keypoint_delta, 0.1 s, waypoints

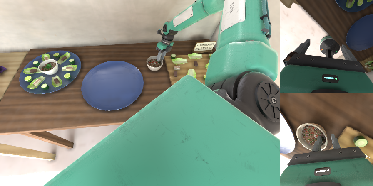R 147 619 673, -16 98 -13, 75 21 63, 34. L -512 293 223, 0 100 0, 76 0 64, 110. Head -40 58. Camera 671, 0 85 53, 100 0 0

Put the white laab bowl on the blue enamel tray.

R501499499501501502500500503 L501500499499499502500499500 E501500
